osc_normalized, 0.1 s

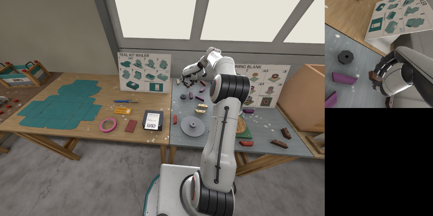R 798 8 60, 17 -17 -97, 32 94 -10, 17, tips 21 47 176, 34 85 178, 9 87 178, -14 58 84, -30 57 76. Base. Camera 20 163 634, 65 6 -76, 9 -100 0

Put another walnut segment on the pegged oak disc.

[-0.080, -0.003, 0.021, -0.054, 0.023, -0.162, 0.96, 0.000, 0.000, 0.000, 0.000, 0.000, 0.000, 0.000, 0.000, 0.000, -0.003, 0.002, -0.007, 0.000, 0.002, -0.006, 0.000, 0.000, 0.000]
